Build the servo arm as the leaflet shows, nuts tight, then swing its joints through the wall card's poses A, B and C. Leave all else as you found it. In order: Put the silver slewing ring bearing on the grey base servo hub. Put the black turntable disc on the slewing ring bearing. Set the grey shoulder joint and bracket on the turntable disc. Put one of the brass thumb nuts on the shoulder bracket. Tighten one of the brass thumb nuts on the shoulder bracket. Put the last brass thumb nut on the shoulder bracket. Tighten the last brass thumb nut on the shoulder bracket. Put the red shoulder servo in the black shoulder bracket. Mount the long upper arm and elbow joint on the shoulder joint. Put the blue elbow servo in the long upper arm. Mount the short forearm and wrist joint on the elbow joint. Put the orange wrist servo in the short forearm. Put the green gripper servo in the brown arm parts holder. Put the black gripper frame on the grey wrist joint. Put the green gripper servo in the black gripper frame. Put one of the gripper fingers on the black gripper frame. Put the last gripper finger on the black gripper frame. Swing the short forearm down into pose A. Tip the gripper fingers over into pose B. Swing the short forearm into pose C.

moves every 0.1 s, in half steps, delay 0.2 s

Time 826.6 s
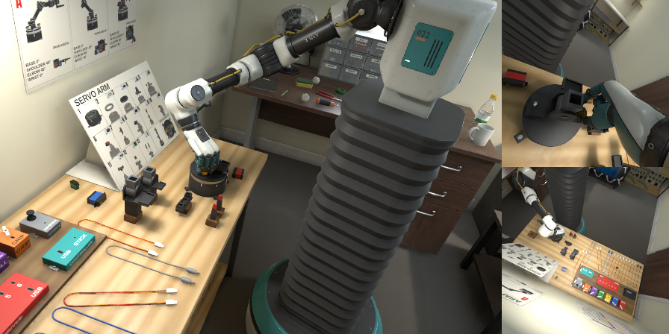C532 R492662489501600500583499444000t502536624i528558625m506545569r490541562l479541556e529586545

Rt512508498i494492496
Rt513508497i494492496
Rt514509497i494491496
Ri494490496
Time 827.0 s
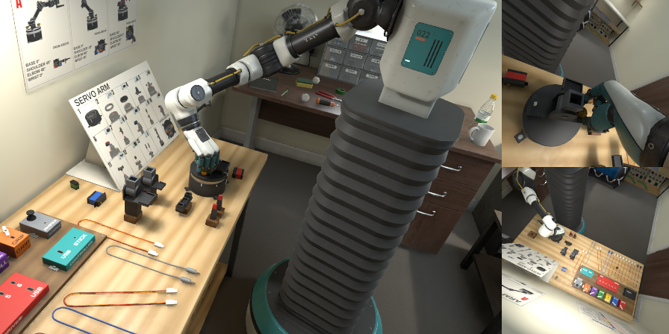C532 R492662490501600500583499444004t504534624i524561625m506545569r490541562l479541556e529586545

Rt512512496
Rt510513496i498488497
Rt505499499i498501500
Rt503496500i499504500
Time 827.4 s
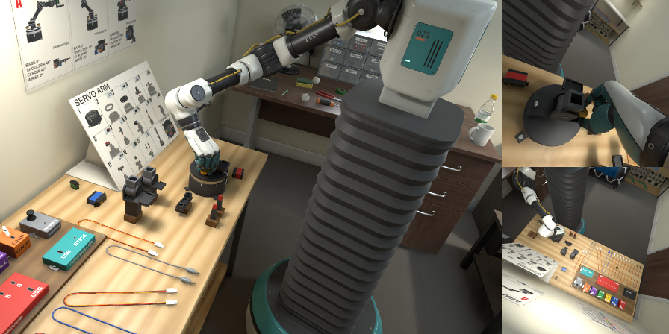C532 R492662490501600500583499444009t514530624i516564625m506545569r490541562l479541556e529586545

Rt501496500i499504500
Rt496497500i503503500
Rt490500500i509500500
Rt485505500i514496500
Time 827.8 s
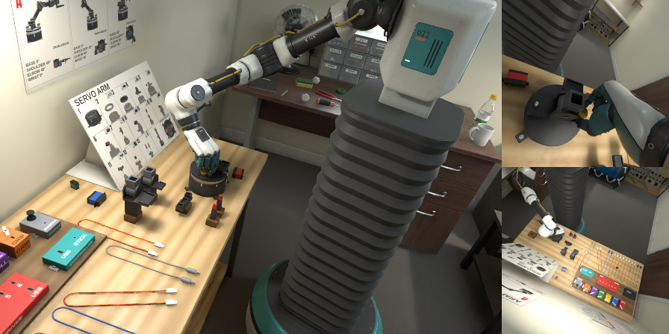C532 R492662490501600500583499444014t516527624i515567625m506545569r490541562l479541556e529586545

Rt486507500i513493500
Rt494509500i506492500
Rt503510499i498490498
Rt510512499i494487497
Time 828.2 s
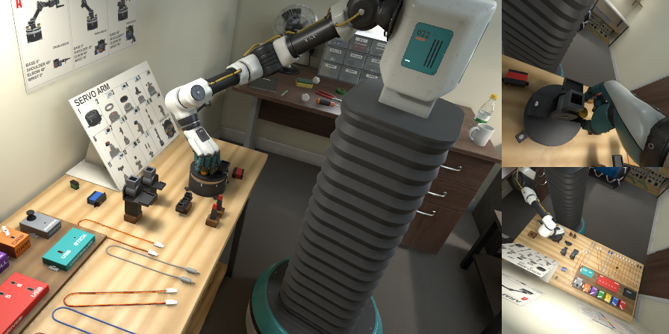C532 R492662489500600499583499444008t500531624i530564626m506545569r490541562l479541556e529586545

Rt512508500i494489497
Rt511507499i495491497
Rt511507499i495492497
Rt511508498i494492496
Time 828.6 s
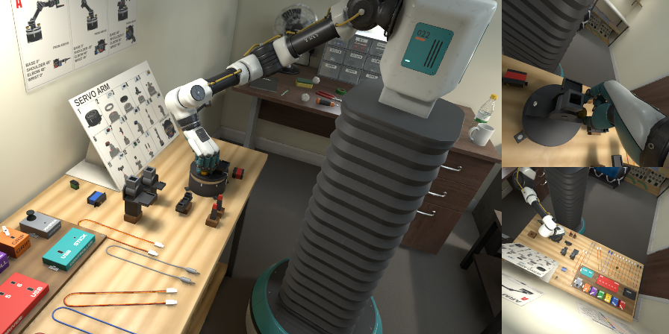C532 R492662489500600500583499444001t503536625i528559626m506545569r490541562l479541556e529586545

Rt512508498i494491496
Rt513509497i494491496
Rt513510496i494490496
Rt513511496
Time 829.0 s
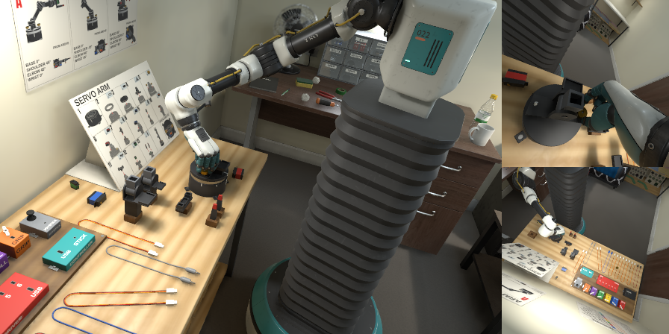C532 R492662490501600500583499444006t506533624i522562626m506545569r490541562l479541556e529586545

Rt511513496i497488496
Rt506500500i498501500
Rt503498500i498503500
Rt502496500i499505500
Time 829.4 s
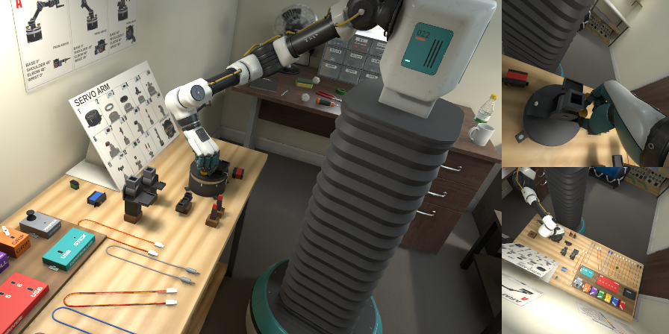C532 R492662490501600500583499444010t515530625i515564626m506545569r490541562l479541556e529586545

Rt499496500i501503500
Rt493498500i507501500
Rt487503500i513497500
Rt485507500i514493500
